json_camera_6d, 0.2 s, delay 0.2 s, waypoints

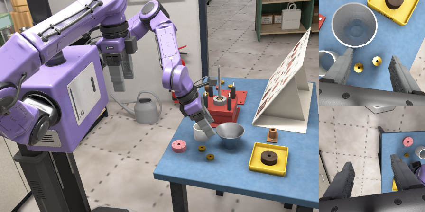R -93 -68 827, 11 86 49, 22 -51 83, 66. L 165 67 1036, 56 74 38, -7 50 -87, 66. Base. Camera 710, -11 -86 -50
{"right": {"position": [-0.093, -0.068, 0.827], "rotation": [-0.969, -0.015, 0.246, 0.220, -0.507, 0.833], "gripper": 0.066}, "left": {"position": [0.165, 0.067, 1.036], "rotation": [0.827, -0.455, -0.332, -0.075, 0.496, -0.865], "gripper": 0.066}, "base": [0.000, 0.000, 0.000]}

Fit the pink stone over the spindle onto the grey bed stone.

{"right": {"position": [-0.093, -0.069, 0.828], "rotation": [-0.970, -0.010, 0.245, 0.216, -0.507, 0.834], "gripper": 0.066}, "left": {"position": [0.058, 0.080, 1.078], "rotation": [0.800, -0.597, -0.058, 0.271, 0.446, -0.853], "gripper": 0.066}, "base": [0.000, 0.000, 0.000]}
